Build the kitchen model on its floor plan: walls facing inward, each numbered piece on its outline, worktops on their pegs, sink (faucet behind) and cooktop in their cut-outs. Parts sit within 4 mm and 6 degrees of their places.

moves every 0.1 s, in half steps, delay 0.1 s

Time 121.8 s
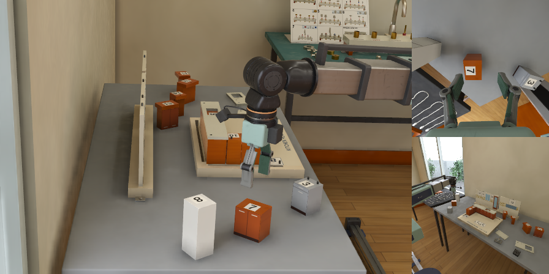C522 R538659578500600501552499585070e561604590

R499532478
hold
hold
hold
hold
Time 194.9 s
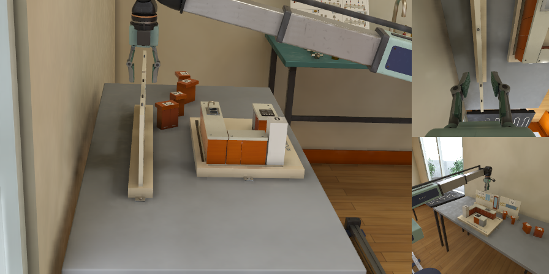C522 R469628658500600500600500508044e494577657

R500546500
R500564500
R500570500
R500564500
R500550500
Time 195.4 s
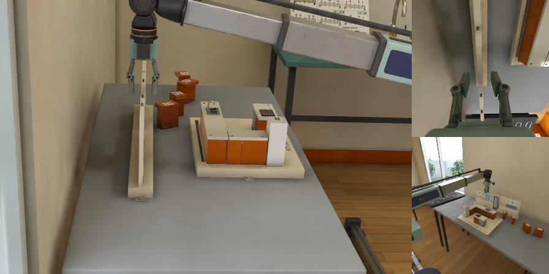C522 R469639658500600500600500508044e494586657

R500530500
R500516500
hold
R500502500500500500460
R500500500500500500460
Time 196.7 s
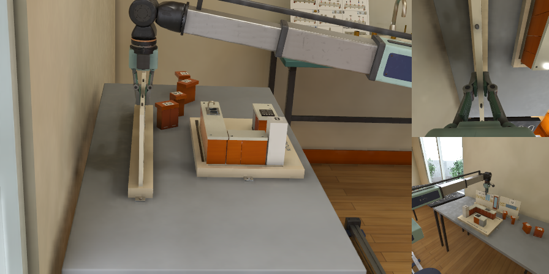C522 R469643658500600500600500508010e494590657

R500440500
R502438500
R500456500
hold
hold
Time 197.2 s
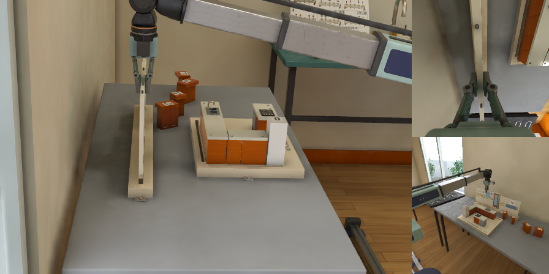C522 R469634658500600500600500508010e494582657

hold
hold
R526494508
R551492517502500498500
R582488534501500496500
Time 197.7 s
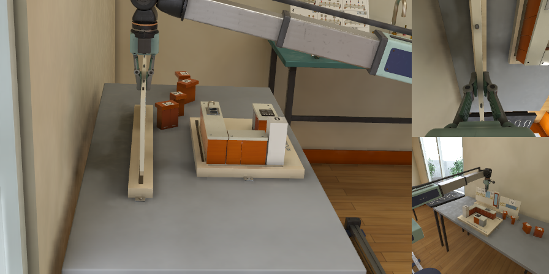C522 R472633659500600500600500508010e496581658

R602486550501500494500
R607486567501500494500
R605484579501500494500
R593484595503500493500
R581484607503500493500
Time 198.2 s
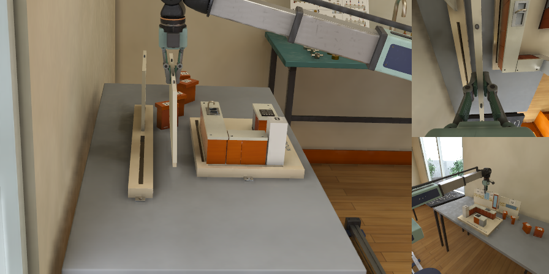C522 R491630672504600501600496508010e513579668

R563486614503500493500
R549488614501500494500
R533502600501500494500
R522518582
R512534553
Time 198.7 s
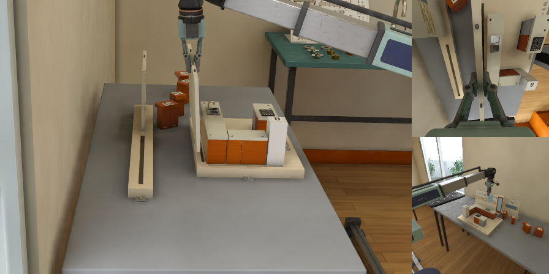C522 R501630692508600502599492508010e520579686

R506540529
R502532514
hold
hold
hold
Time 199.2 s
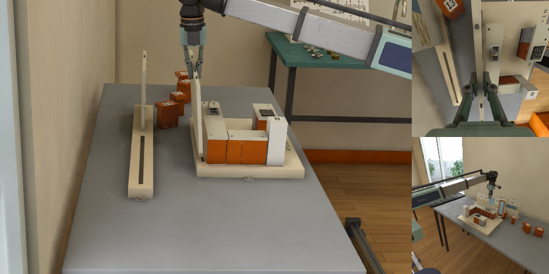C522 R501636696508600502599492508010e521584689

hold
R510504501
R518508501502502498500
R520510501
R516510502
R508510501500500500500
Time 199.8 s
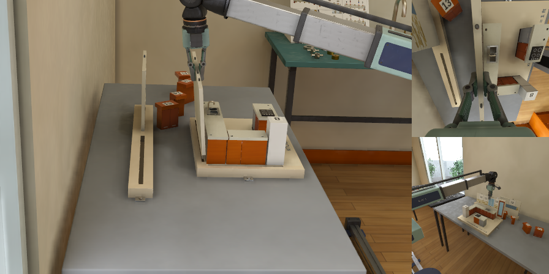C522 R504637696509600503599491507010e522585689

R504508501
R498506498
R493504497
R493502495500500502500
R499500492499500506500
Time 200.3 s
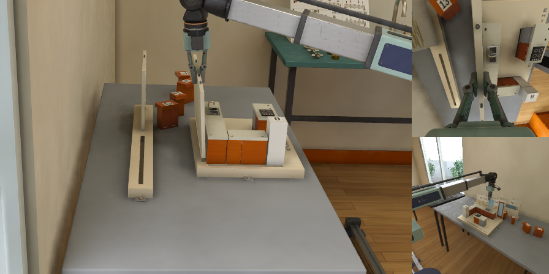C522 R504639696509600503599491507010e523587689

R509498491499500510500
R519500489498500512500
R523506494498500510500
R522514501497500509500
R517520508497500505500
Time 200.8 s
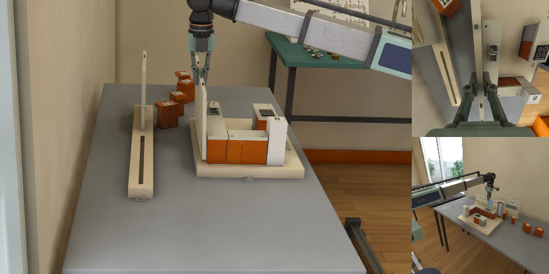C522 R506640695502600501600498507010e529588688

R510524511496500503500
R505518509
hold
hold
hold
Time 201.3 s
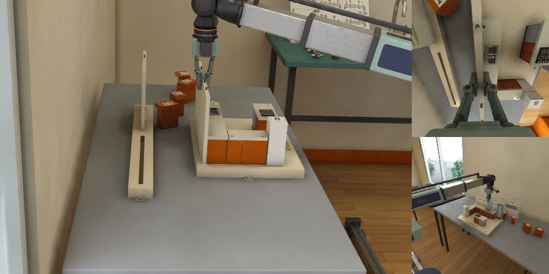C522 R508643696501600500600499508010e531590690

R500502502500500500516
hold
hold
hold
hold
hold
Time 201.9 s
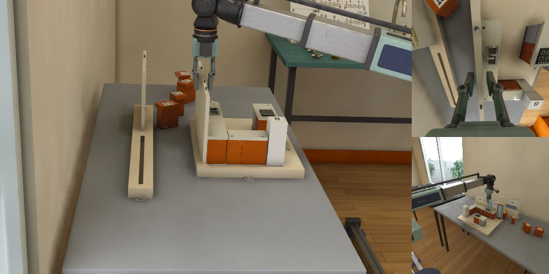C522 R508643697501600500600499507026e531591690

hold
hold
hold
hold
hold
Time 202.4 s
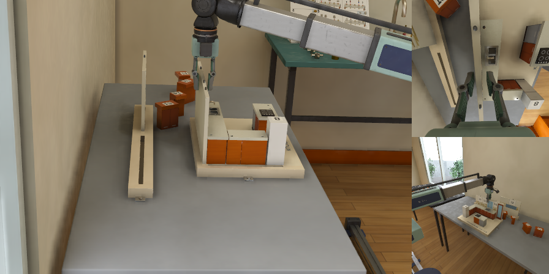C522 R508643697501600500600499508026e531591690

hold
hold
hold
hold
hold
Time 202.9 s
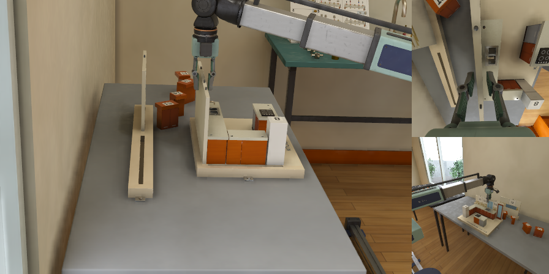C522 R508643697501600500600499508026e531591690

hold
R500470500
R498440500
R493416507
R480412517
R455428539
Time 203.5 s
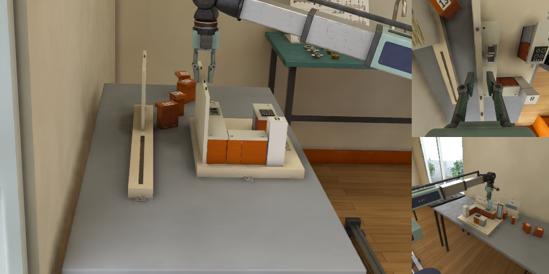C522 R507635697501600500600499508026e530581691

R428448561500500500518
R407466581
R394476592
R389482597
R386484602
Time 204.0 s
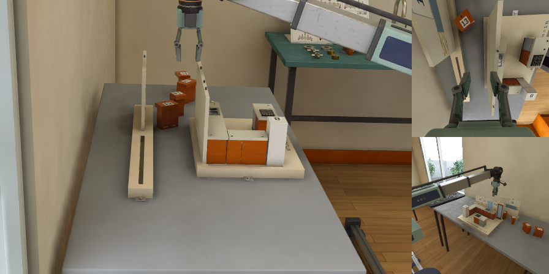C522 R494626708501600499600499507044e517575701

R384486602
R385488600502500502500
R396494592
R411506580
R436522556
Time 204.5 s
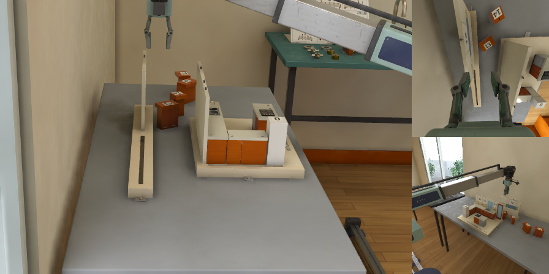C522 R472623728501600500600499508044e495572719

R461536534
R480532517
hold
hold
hold
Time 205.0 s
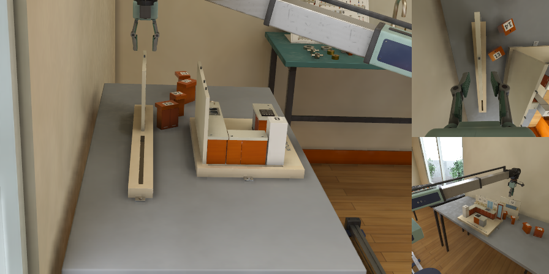C522 R463628735500600500600500508044e486576726

hold
R500526502
R500548502
R500568502
R500572500
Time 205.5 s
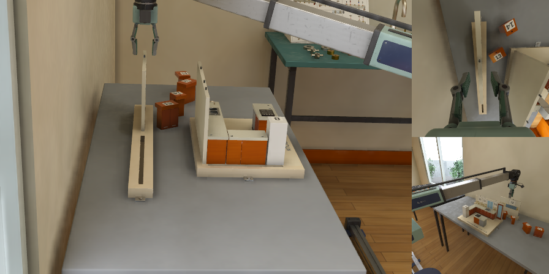C522 R463634735500600500600500508044e486581726

R500562500
R500550500
R500532500
R500516500
hold
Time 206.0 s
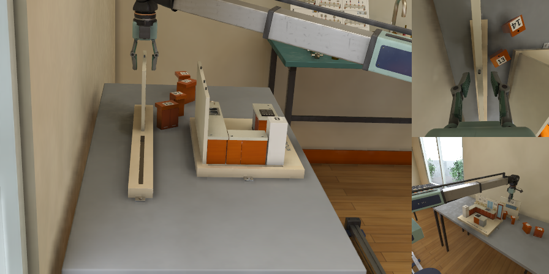C522 R463643735500600500600500508044e486589726

R500502500500500500460
R500500500500500500460
R500500500500500500460
hold
R500500500500500500467
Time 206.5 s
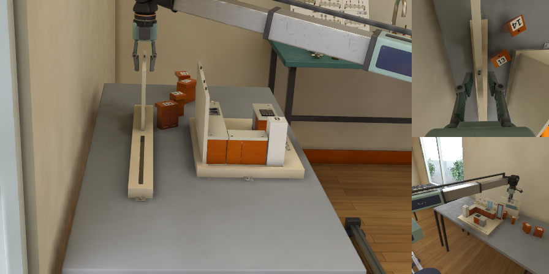C522 R463643735500600500600500507009e486589726

hold
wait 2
R500478500
R500458500
R500440500
R500440500
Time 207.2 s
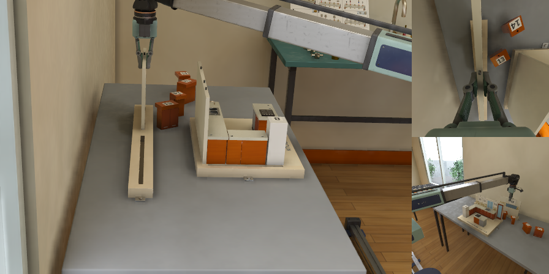C522 R463640735500600500600500507010e486588726

R500456500
hold
hold
hold
hold
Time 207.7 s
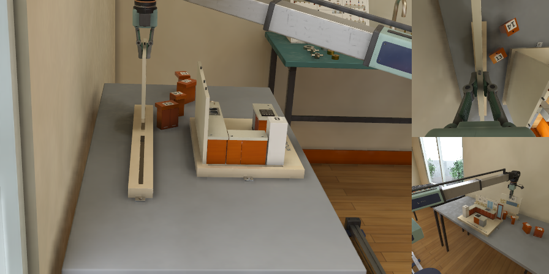C522 R463633735500600500600500507010e486581726

hold
R506482473500492500500
R512466446500482500500
R519444410500472498500
R524432389502466498500
R528424377502462498500
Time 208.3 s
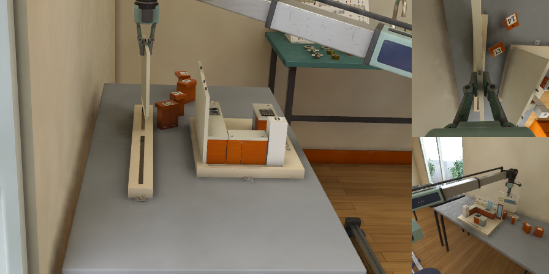C522 R465628727501600500599499517010e488577720

R532420374502460498500
R534418372500458498500
R536420371500458498500
R536420371502458498500
R537418371502458498500
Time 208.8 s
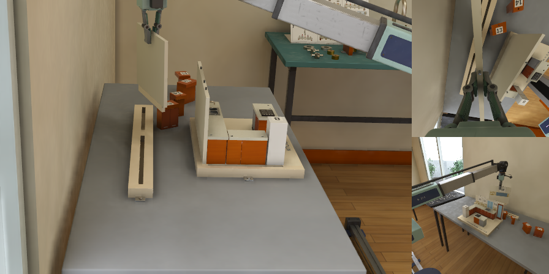C522 R471613702502600502590498543010e493564698

R540418373502458498500
R544420374502458498500
R548424374502458500500
R552432371502456500500
R558460370502456500500
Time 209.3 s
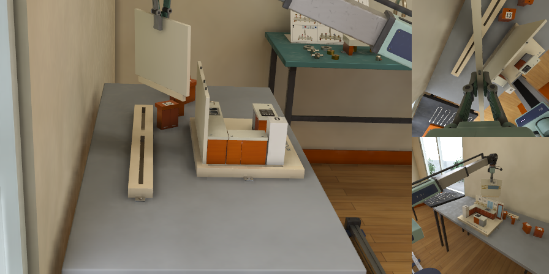C522 R480597677502600504574496567010e501550674

R564490369502454498500
R570524374502454498500
R575548380502456498500
R585564390502456500500
R592570399502458500500
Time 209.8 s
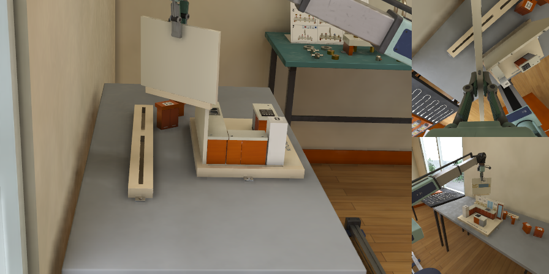C522 R493598652501600506550494586010e514549651

R605572416502458500500
R613572433502458500500
R624572461502458500500
R629572485502456500500
R630574515502456500500
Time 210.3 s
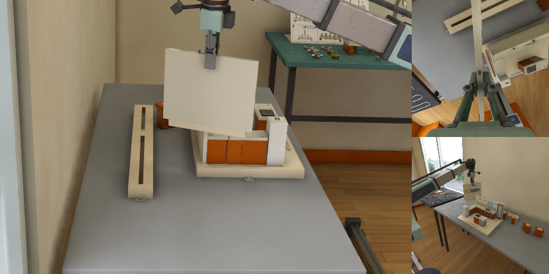C522 R517614638498600508520493598010e541566635

R625574536502458500500
R608578549502462500500
R591580551502468500500
R560578540502478500500
R536568523
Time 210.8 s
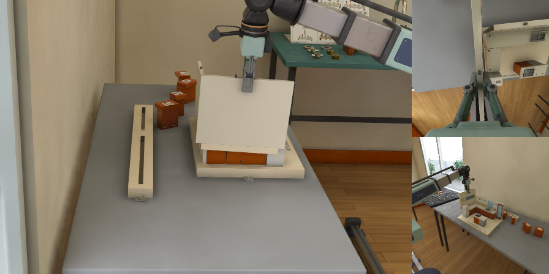C522 R536628645496600508497492600010e560577641

R516546512
R507524505500498500500
R502508502
hold
hold
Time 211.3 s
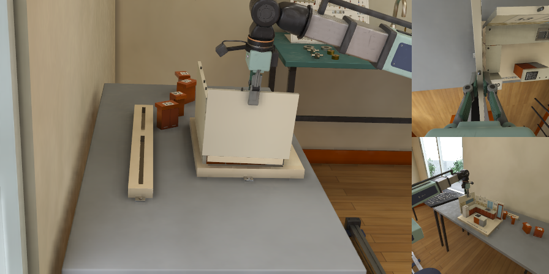C522 R539636647496600508493491599010e565585643

R499506508
R498510516
R497514519
R498512514
R499510508
R501508504
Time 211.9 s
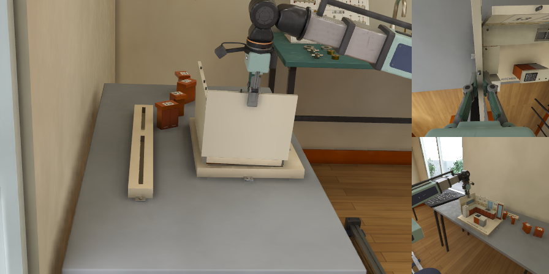C522 R539638650496600508493492599010e565587646

R502506498
R503504493
R505502493498500500500
R508500499494500499500
R509500509492500499500
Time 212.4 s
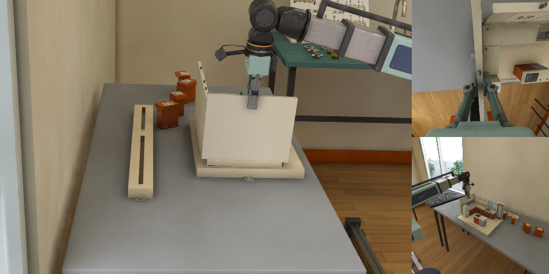C522 R539639649496600508493491599010e566588645

R511500519490500499500
R505506521490500498500
R497514521491500495500
R490522516
R487526510497500494500
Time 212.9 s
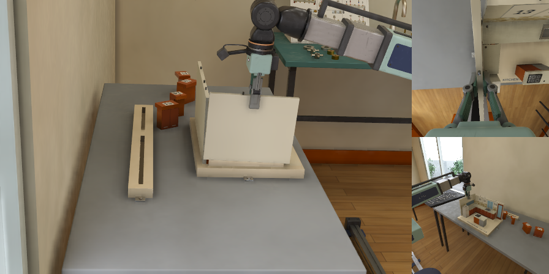C522 R540640652497600502493498600010e566589651

R491520505
hold
hold
R500504500
hold
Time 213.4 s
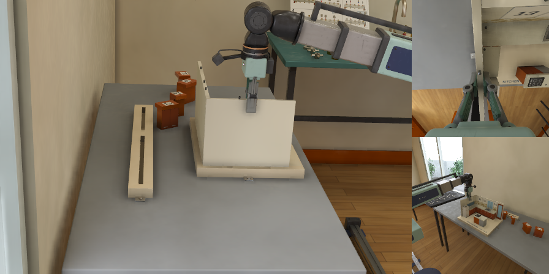C522 R538643653500600501492499600010e563591652

hold
R500506500500500500516
hold
hold
hold
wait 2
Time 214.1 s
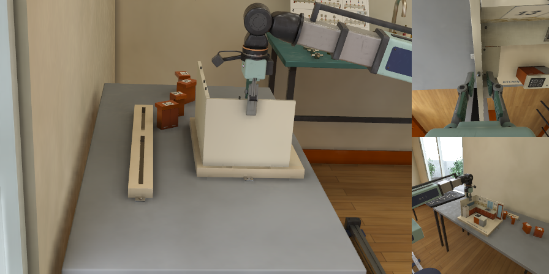C522 R538644653500600500492500600026e563592652

hold
hold
hold
R500470500
R498440500
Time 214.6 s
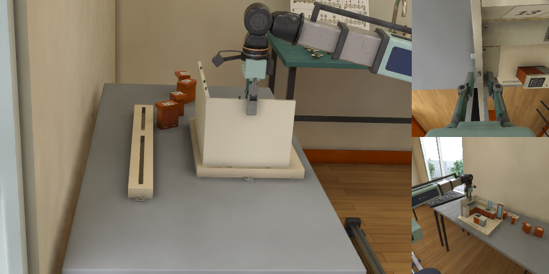C522 R538644653500600501492499600026e563592652

R497416509500498500500
R493414521500496500500
R486434553500490500500
R474460585500486500535
R467484616500480500500
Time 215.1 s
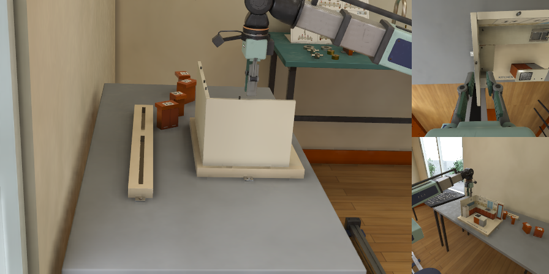C522 R537630658499600500489499599026e561579658

R461496633500478500500
R458502642500476500500
R457504646500476500500
R457506646502474500500
R457506648502474500500
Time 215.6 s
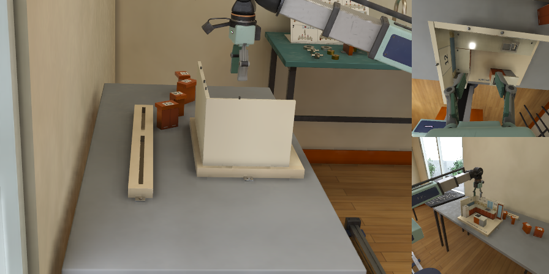C522 R530629681499600500476500597061e554579676

R459506646502474500500
R457506646500476500500
R457506646500476500500
R457506648500476500500
R457506648502474500500
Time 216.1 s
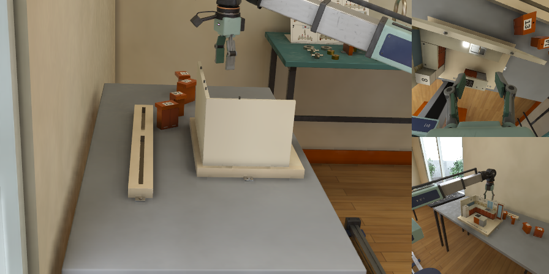C522 R521630710500600500460500592061e544579702

R459506648502474500500
R459512646502474500500
R459520644502476500500
R458536642500476502500
R460548637500476500500
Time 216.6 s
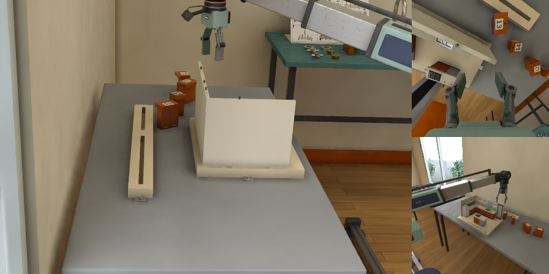C522 R513632738500600500444500583061e535580727

R462554637500476500500
R459558635502476500500
R459560635502478500500
R459560635502478502500
R461560635500478500500
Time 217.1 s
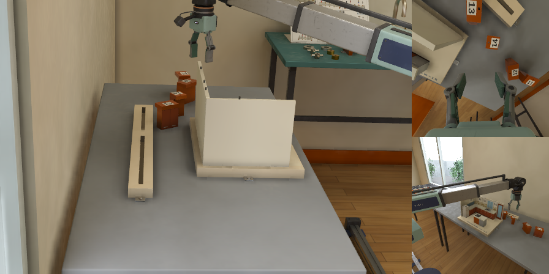C522 R505642765500600500432500573061e526589752

R463560633500478500500
R464564625500478500500
R468568610500480500500
R477568578
R487562548502492502500
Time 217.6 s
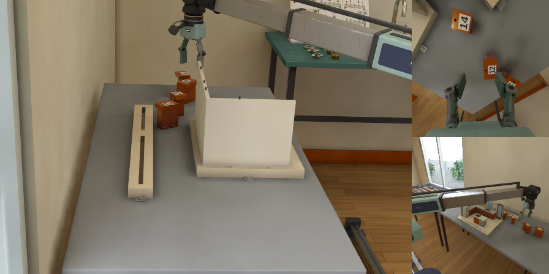C522 R497654791500600499422501562061e517599776

R493544523
hold
hold
R500502500500500500500
R500500500
